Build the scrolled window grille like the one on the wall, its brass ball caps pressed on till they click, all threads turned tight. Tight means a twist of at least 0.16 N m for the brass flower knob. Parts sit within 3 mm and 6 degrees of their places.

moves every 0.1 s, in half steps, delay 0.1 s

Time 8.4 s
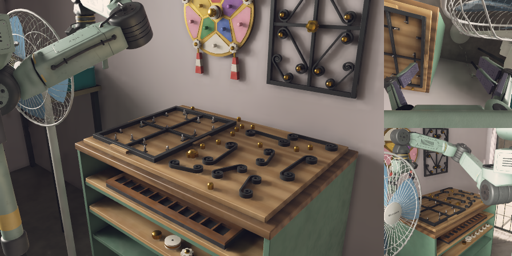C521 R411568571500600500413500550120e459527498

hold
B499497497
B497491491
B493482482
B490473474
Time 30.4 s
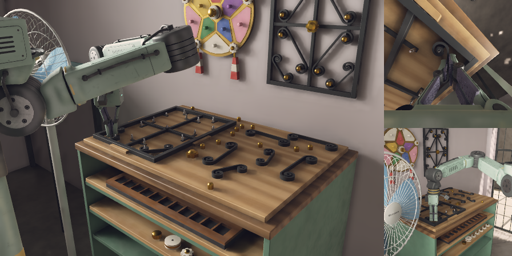C521 R431614536501600501400501505003e489538468

hold
hold
R500500500500500500510
R500500500500500500508
hold
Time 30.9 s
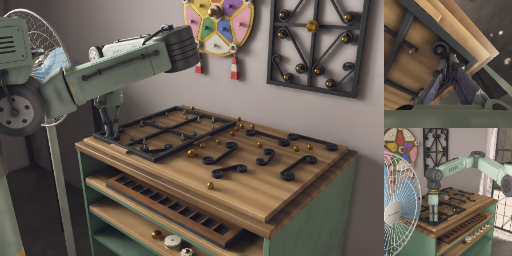C521 R431614536501600501400501505008e489538468

hold
hold
R499490502497500501500
R499478502
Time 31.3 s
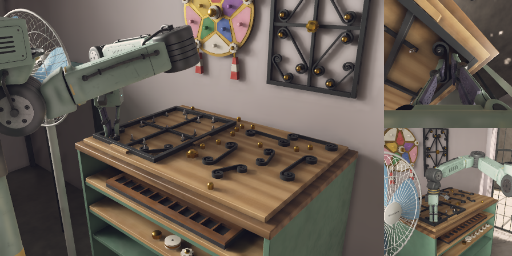C521 R431614536501600501400501505014e489538468

R507458494500504500500
R519442484500508500500
R544444468500516500500e510468440
R572456450500522500500e517472410
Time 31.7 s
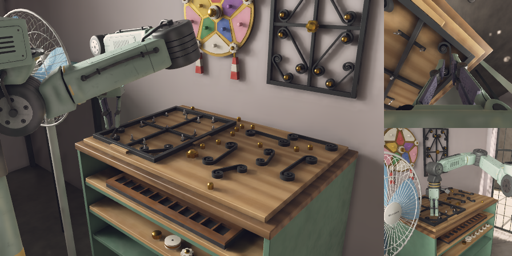C521 R434604534500600500400500509014e490535465

R590474436500528500500e520486390
R600488429498534499500e517494380
R602498427498538499500e508498381
R605500426498540499500e502502381
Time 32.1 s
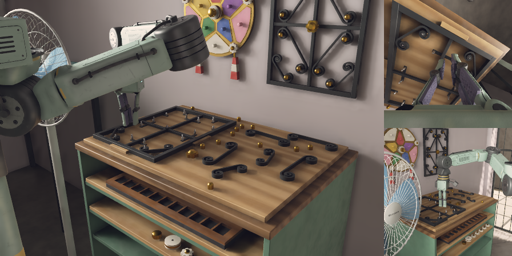C521 R453599521500600500405500530014e493531443

R605500426500540500500e494504386
R605500426500542500500e487504393
R602500427498542499500e482502406
R602500427498542499500e479502415
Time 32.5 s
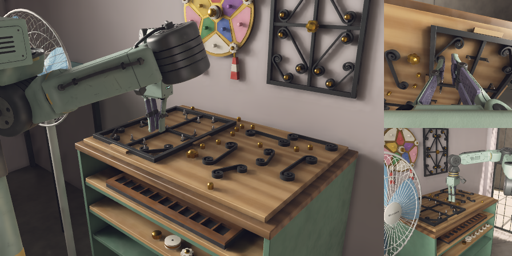C521 R472599507500600501416499554014e492532419

R603502425498542499500e475502420
R603500425498540499500e474502428
R602500427498538499500e476504440
R601500429501536498500e478504451
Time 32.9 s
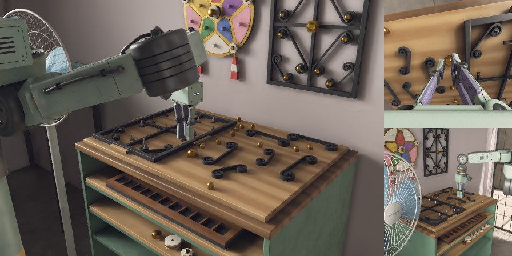C521 R496599489499600500438500579014e487533401

R596504432501530498500e481508459
R591506434498526499500e486508469
R573518448498520499500e493512480
R549530465498514499500
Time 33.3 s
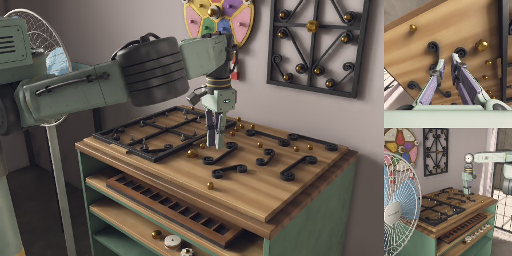C521 R516600475499600500457500590014e483534392

R526536482
R508532495501502498500
R502524501
R499512502
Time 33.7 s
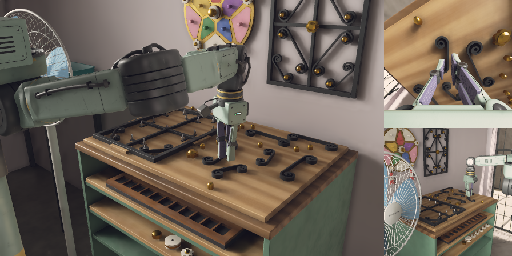C521 R521607472500600500461500592014e483538390

R499504502
hold
hold
R500516500
R502530501
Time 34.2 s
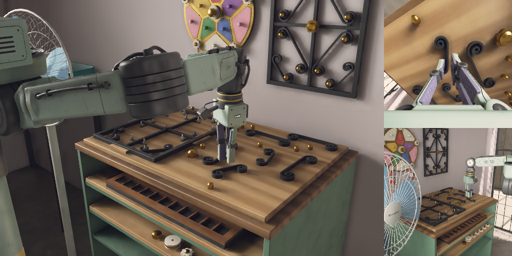C521 R521608472500600500461500592014e484539390

R502534501
R499526502e503506503
R500514500
hold
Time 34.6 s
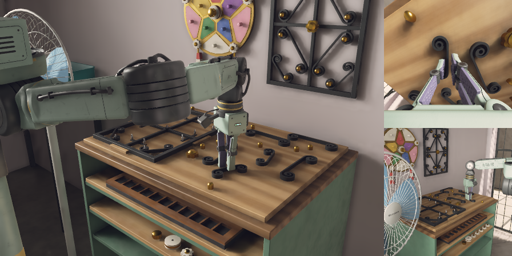C521 R521614472500600500461500592014e485542391

hold
hold
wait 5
R501500498500500500486
hold
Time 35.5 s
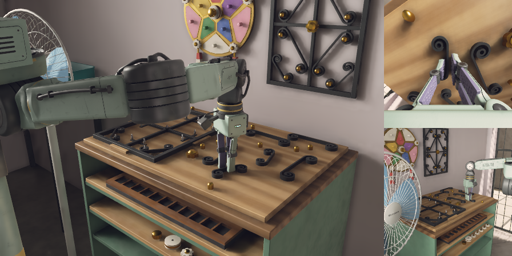C521 R521615472500600500461500592014e484542391

hold
hold
hold
hold
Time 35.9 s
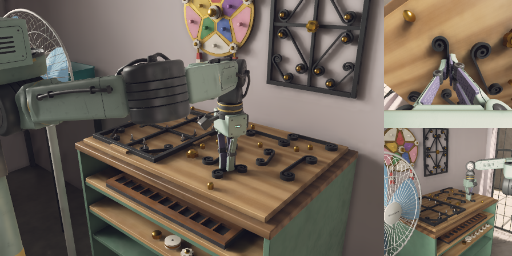C521 R521615472500600500461500592004e484542390

hold
hold
R500492500
R500480500
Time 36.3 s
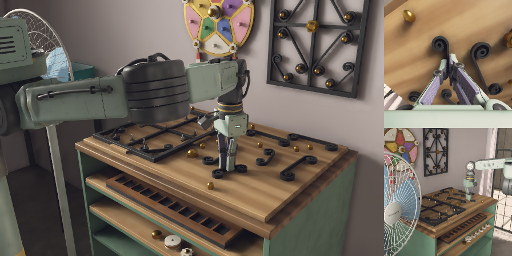C521 R521615472500600500461500592003e484542390

R498460506
R494444515
R487438540500502500500
R478446571500504500500e519466556
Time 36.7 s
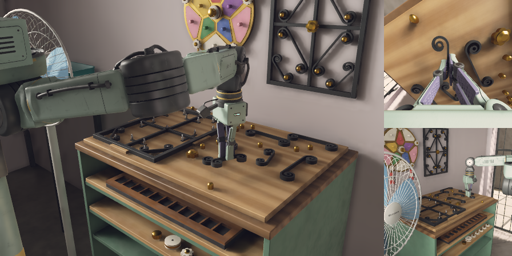C521 R521606474500600500461500592003e484539391

R469462599500506500500e530472580
R465482611500506500500e533484589
R462492618500506500500e532492597
R462498618500506500500e528496602
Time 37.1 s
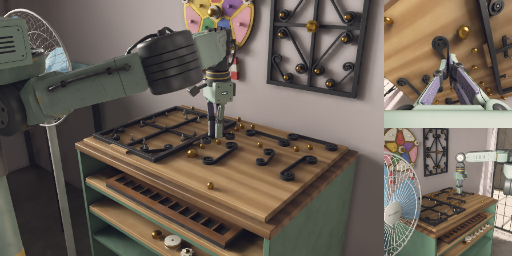C521 R514599495500600500465500594003e489534405

R461498616500508500500e521496602
R460500617502508501500e516498606
R462500618503508499500e509502608
R462500618501508498500e501504610
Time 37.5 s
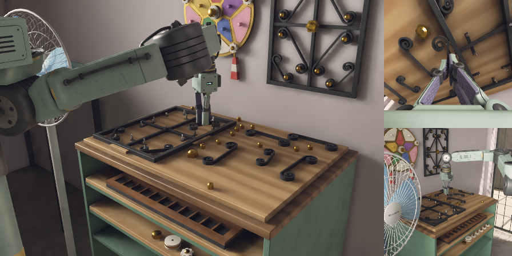C521 R506599519499600499470501595003e494533428

R461498620501508498500e496508614
R463500614503508499500e489508609
R463500614502508501500e480510610
R463500616502508501500e471508611
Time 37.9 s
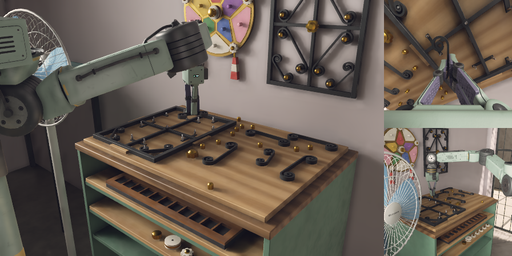C521 R498599544500600499476501597003e493534452

R462500618501506498500
R462500618501506498500
R464500613503506499500
R467500611503506499500
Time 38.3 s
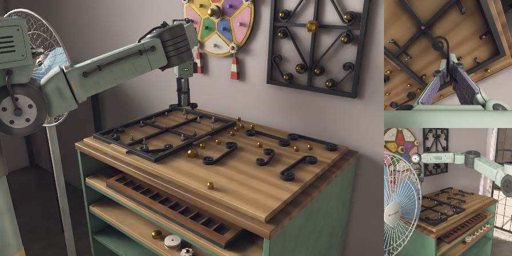C521 R490599569499600499481501598003e485537476

R470504596501504498500e429516597
R475510583501504498500
R482520564
R490532539
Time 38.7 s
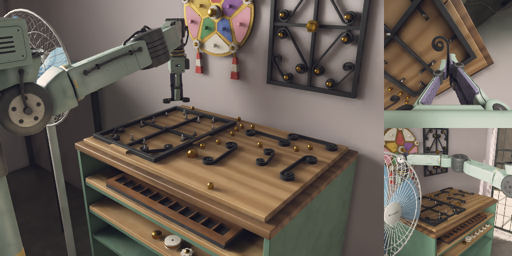C521 R483600588499600499484501599003e470542498

R497532518
R500526504
R502518501
R501512498
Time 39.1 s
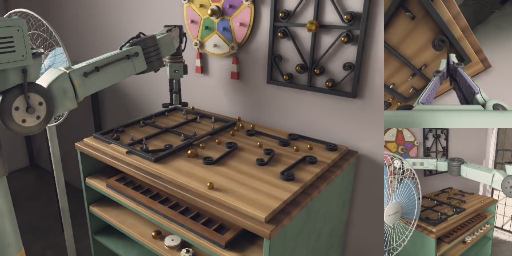C521 R482606592500600499484501599003e465547504

R501506498
R500502500
hold
R500500500
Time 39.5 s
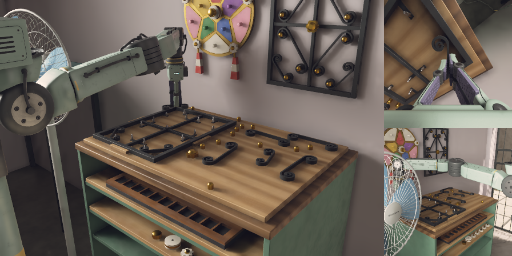C521 R482607592500600500484500599003e466547503

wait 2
R500502500
R501506503
R501510503
R501510503
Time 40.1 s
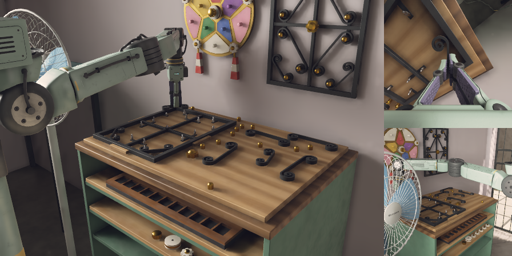C521 R483608592500600500484500599003e466548504

R500510500
R500510500
R500510500
R500510500
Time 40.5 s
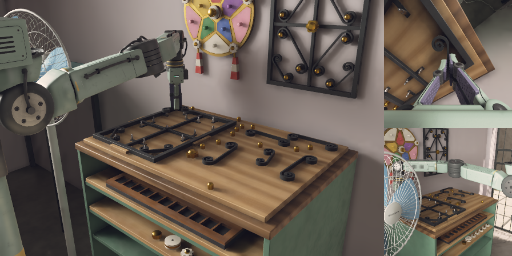C521 R483610592500600500484500599003e466549504

R500510500
R500514500
R500518500
R500522500
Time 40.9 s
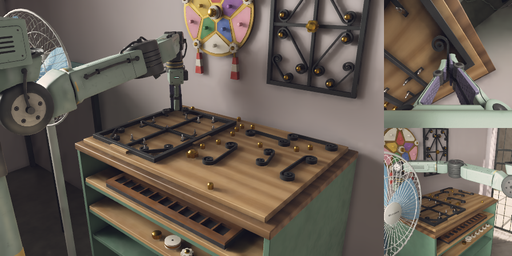C521 R483611592501600500484500599003e466550504

R501522498
hold
hold
hold
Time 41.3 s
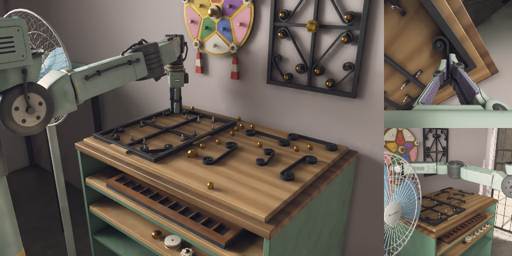C521 R483614592499600499484501599004e466551504

R499504502500500500510
R499504502500500500508
hold
hold
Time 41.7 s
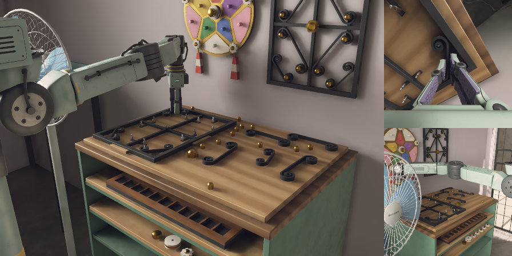C521 R483615592499600499484500599013e466552504

R500490500
R500478500
R505460493501504498500
R513444483501512498500e513460482
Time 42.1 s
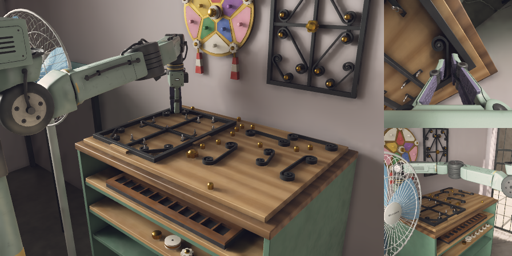C521 R483612592499600500484500599014e466551504

R527440461500524500500
R545450431499536502500
R562468408499546502500
R570484398500554500500e570470398
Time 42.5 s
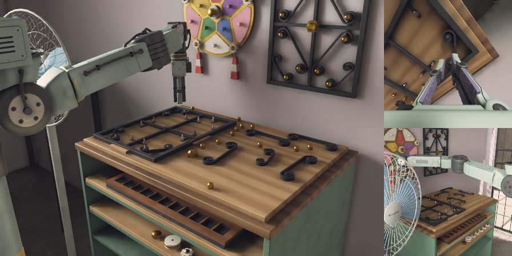C521 R488601585500600500500500600014e473543495

R572496395499562502500e560472398
R573500391499568502500e552476396
R573500391499570502500e543480403
R571500392499572502500e534482404
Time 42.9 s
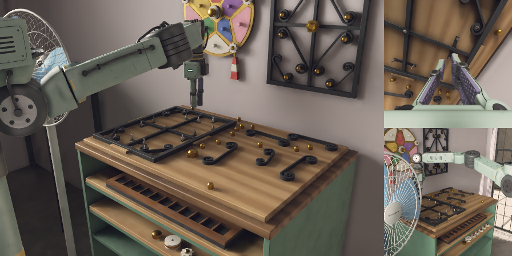C521 R503599563500600500542500591014e486537474

R573500391499576502500e527482405
R572500393500578500500e519480411
R572500395498578499500e512482417
R569500396497574501500e507488424
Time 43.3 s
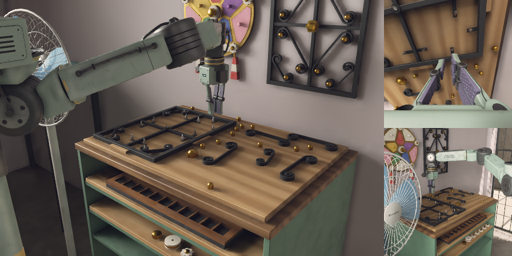C521 R518599540500600501583500556014e492532453

R572500393499564502500e504488422
R572500395500546500500e502492428
R572500393500540500500e500496432
R571500396500542500500e497498439
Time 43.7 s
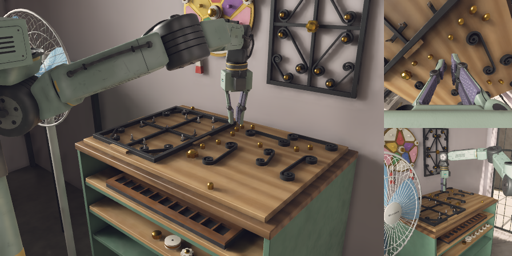C521 R533599518500600501599500513014e493530437

R571502396498552499500e495498445
R564504404498560499500e495498456
R554514418498560499500e497502467
R539528442500548500500e500510477
